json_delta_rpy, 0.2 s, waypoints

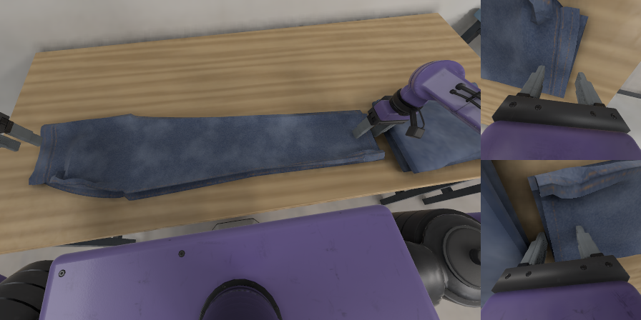R 379 -452 817, 0 14 -99, 0 99 14, 58. L 460 541 871, 0 -15 -99, 0 99 -15, 61. Base. Head -9 66. Camera 108 -8 1347, 40 -6 -91, -15 -99 0

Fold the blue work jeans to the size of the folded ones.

{"right": {"position": {"x": -0.7, "y": 1.7, "z": -2.1}, "rotation": {"roll": -0.2, "pitch": 0.0, "yaw": 0.0}, "grip": 0.54}, "left": {"position": {"x": 0.9, "y": -1.0, "z": -0.2}}, "base": {"forward": -0.1, "left": 0.0, "turn_left": 0.0}}
